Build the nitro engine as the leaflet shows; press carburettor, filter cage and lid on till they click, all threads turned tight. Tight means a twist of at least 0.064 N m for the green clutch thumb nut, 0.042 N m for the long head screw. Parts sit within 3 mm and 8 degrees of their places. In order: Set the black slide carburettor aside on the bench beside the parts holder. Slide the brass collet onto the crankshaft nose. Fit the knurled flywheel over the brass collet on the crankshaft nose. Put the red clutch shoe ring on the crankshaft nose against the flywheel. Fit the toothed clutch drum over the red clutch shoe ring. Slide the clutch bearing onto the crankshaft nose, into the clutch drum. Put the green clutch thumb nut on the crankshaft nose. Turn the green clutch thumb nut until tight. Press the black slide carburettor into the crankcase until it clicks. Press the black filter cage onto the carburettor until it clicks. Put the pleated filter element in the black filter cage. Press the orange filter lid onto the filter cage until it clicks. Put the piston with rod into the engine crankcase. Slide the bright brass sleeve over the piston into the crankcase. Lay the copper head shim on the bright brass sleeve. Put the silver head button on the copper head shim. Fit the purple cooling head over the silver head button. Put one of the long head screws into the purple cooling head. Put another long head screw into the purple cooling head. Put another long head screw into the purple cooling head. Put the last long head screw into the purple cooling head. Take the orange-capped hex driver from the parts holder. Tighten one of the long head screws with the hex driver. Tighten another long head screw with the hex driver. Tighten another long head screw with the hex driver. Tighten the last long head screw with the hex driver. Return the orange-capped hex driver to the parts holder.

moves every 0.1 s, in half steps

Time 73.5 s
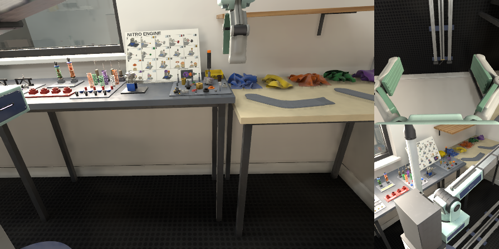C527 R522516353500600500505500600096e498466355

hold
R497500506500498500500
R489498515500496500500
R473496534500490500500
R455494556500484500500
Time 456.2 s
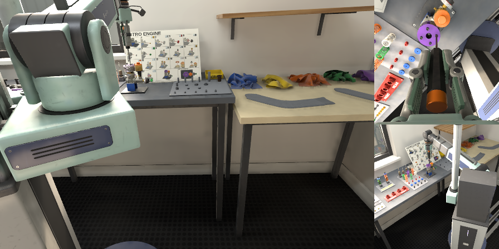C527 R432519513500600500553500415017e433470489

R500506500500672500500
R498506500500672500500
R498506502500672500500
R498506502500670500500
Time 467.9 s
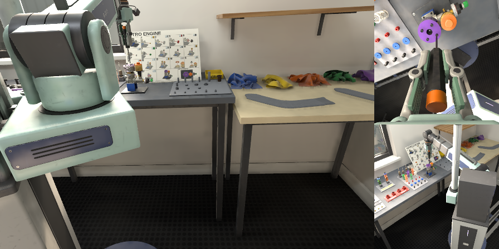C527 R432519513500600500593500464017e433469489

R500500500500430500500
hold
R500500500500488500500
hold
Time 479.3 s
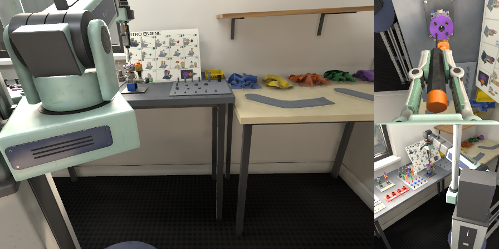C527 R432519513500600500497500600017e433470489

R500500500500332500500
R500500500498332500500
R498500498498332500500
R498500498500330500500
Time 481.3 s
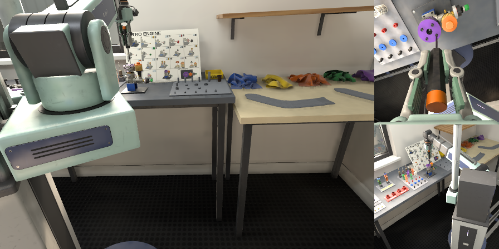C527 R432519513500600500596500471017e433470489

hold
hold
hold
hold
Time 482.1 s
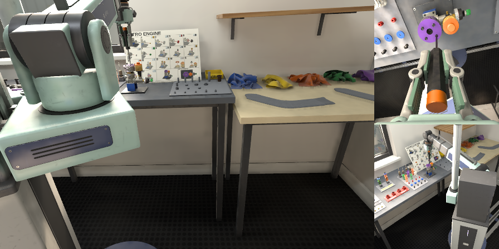C527 R432520513500600500595500470017e433471489

R500504500500642500500
R500504500500654500500
R500504500500634500500
R500502500500604500500
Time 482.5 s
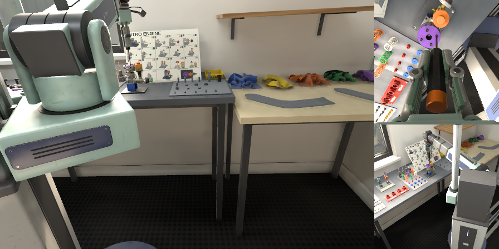C527 R432521513500600500549500413017e433471489

R500502500500578500500
R500502500500564500500
R500502500500558500500
R500502500500562500500
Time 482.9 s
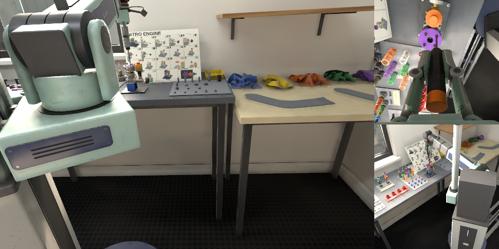C527 R432521513500600500516500401017e433471489

R500502500500590500500
R498502500500622500500
R498502500500648500500
R498502500500656500500
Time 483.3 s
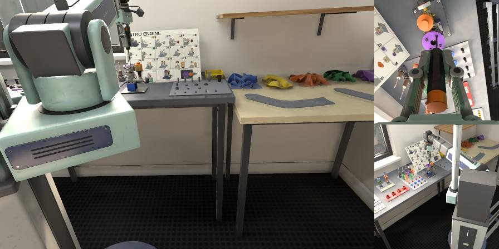C527 R432521513500600500455500410017e433471489

R498502500502634500500
R500502500502604500500
R500502502502578500500
R500502502500564502500
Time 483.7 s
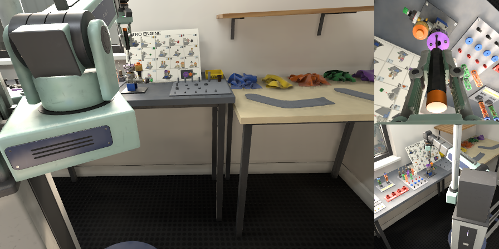C527 R432521513501600500414501449017e433471489

R500502502500560502500
R500502502500560500500
R500502500500566500500
R500502500500574500500
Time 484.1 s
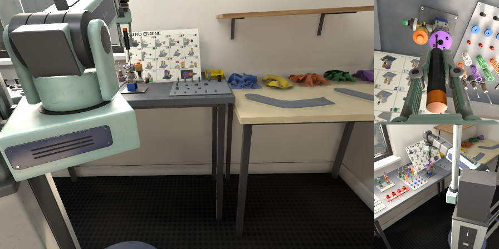C527 R432521513500600500403500475017e433471489

R500502500502566500500
R500502500502554500500
R500502500500540500500
R500502502500534500500
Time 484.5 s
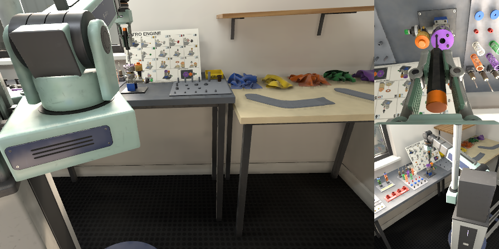C527 R432521513500600500400500509017e433471489

R500502502500532500500
R500502502500534500500
R500502500500548500500
R500502500500566500500
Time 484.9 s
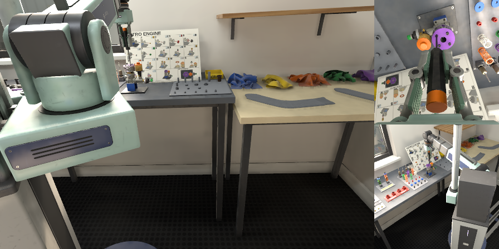C527 R432521513500600499404500529017e433471489

R500502500502580500500
R500502500502588500500
R500502500500590500500
R500500502500592500500
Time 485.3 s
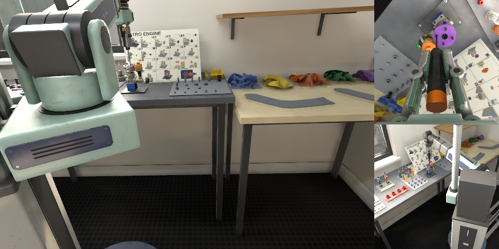C527 R432521513500600500427500568017e433471489

R500500502500592500500
R500500500500592500500
R500500500500592500500
R500500500500590500500
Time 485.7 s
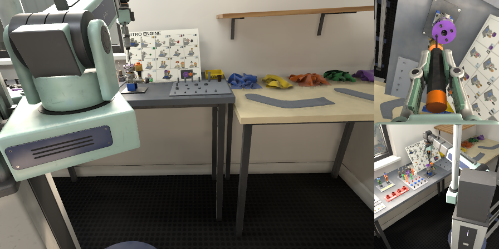C527 R432521513500600500462500592017e433471489

R500500500500498500500
hold
hold
hold
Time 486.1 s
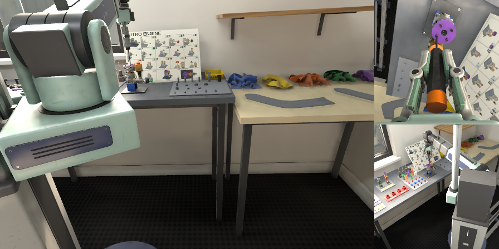C527 R432521513500600500462500593017e433471489

hold
R500500500500516500500
R500500500500530500500
R500500500500532500500
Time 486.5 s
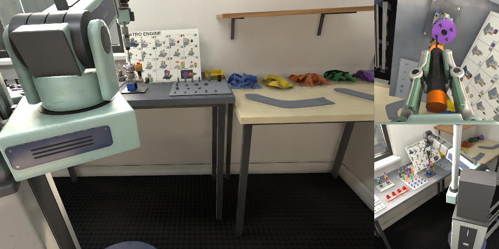C527 R432521513500600500467500594017e433471489

hold
hold
hold
hold
hold
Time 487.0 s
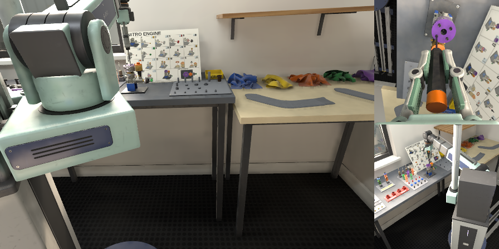C527 R432521513500600500475500597017e433471489

R500500500500526500500
R500500500500550500500
R500500500500572500500
R500500500500578500500
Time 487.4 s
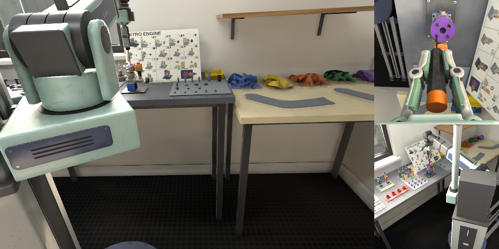C527 R432521513500600500499500600017e433471489

R500500500500560500500
hold
hold
R500500500500508500500
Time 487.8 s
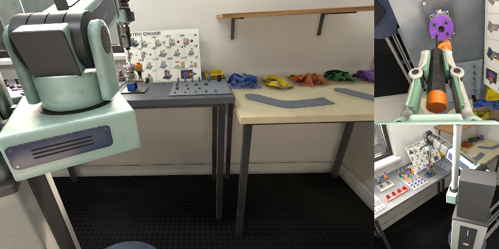C527 R432521513500600500519500598017e433471489

hold
hold
hold
R500500500500482500500
R500498500500466500500
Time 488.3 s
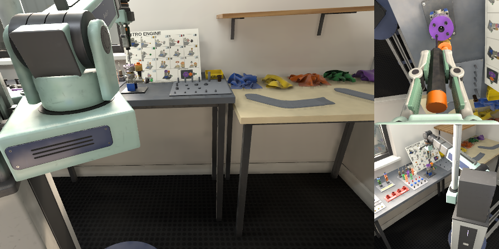C527 R432521513500600500519500598017e433471489

R500490500500464500500
R500482500500468500500
R498482500500442500500
R498486500500404500500
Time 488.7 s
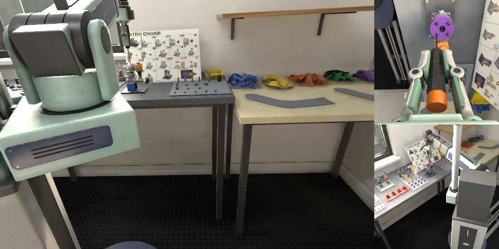C527 R432519513500600500499500600017e433469489

R496492502500370500500
R494496505500354500500
R495498506500346500500
R493498507500344500500
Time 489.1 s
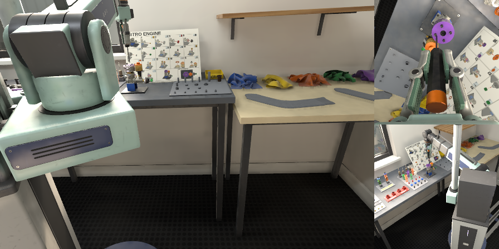C527 R432518513500600500434500575017e432469490

R493498509500342500500
R491498509500342500500
R491498511500342500500
R489500511500342500500
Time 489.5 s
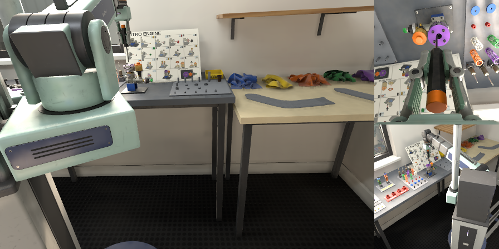C527 R430517515500600500400500501017e431468491

R489500511500344500500
R489500511500344500500
R489500511500342500500
R491500511500342500500
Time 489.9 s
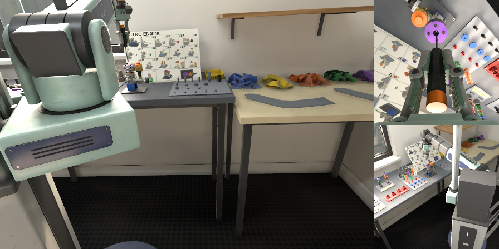C527 R429517516500600500431500427017e430468493

R491500511500342500500
R491500511500342500500
R491502511500342500500
R493502509500342500500
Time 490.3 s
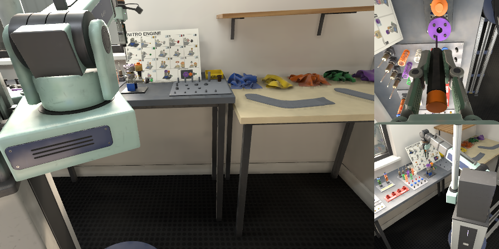C527 R427518518500600500508500400017e429468494

R495502506500342500500
R496502504500344500500
R498500502500344500500
R500500502500350500500
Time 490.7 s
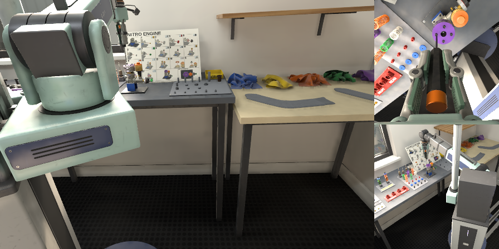C527 R426518519500600500572500431017e428469495

R500500500500388500500
hold
hold
R500500500500490500500
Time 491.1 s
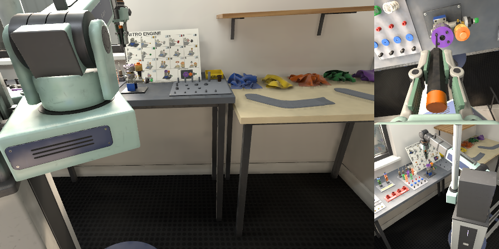C527 R426518519500600500598500482017e428469495

hold
hold
hold
R500502500500506500500
R500504502500510500500
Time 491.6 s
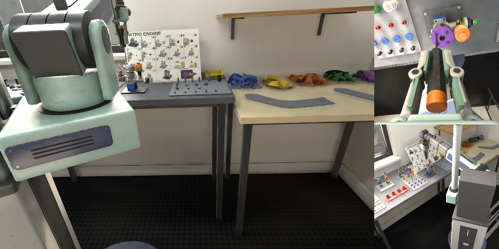C527 R426518519500600500599500483017e428469495

R500508502500510500500
R500510502500514500500
R500510500500552500500
R500506500500600500500
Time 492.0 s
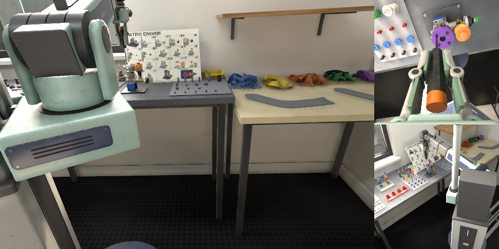C527 R426519519500600500596500473017e428470495

R500506500500640500500
R500506500500660500500
R500506498500668500500
R500506498500670500500
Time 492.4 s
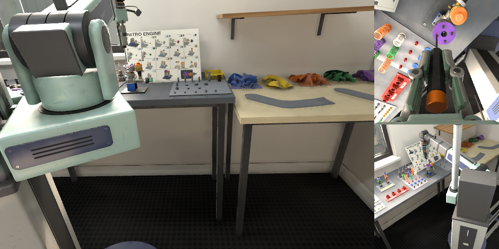C527 R427519519500600500551500414017e428470495

R500506498500670502500
R500506498500670502500
R500506500500670502500
R500506500500672500500
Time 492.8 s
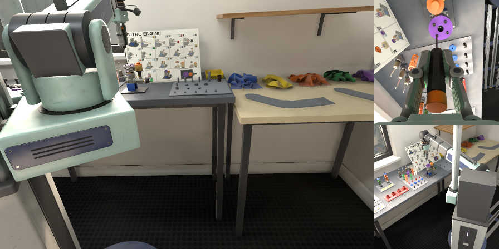C527 R427519519500600501465501406017e428470495

R498506500498672500500
R498506500498672500500
R498506500500672502500
R498506500500672502500
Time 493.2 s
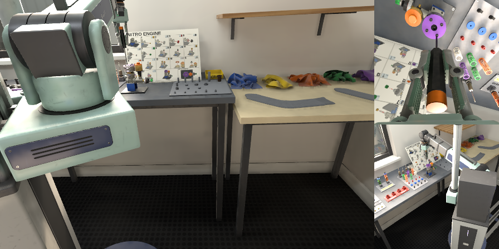C527 R426519519500600500405501469017e428470495

R498506500500672500500
R498506500500670502500
R500506500500670502500
R500506500500670502500
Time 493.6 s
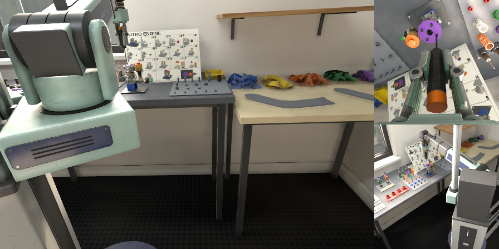C527 R426519519501600500416500555017e428470495

R500506502500672502500
R500506502500672500500
R500506500500672500500
R500506500500672500500
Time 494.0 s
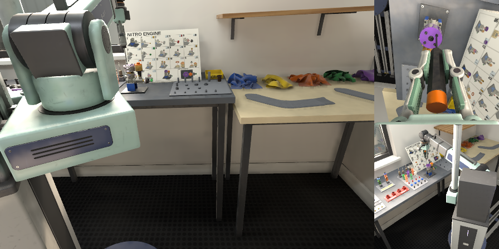C527 R426519519500600500491500600017e428470495

R500506500502672500500
R500506500502670500500
R500506500502664500500
R500504502500650500500
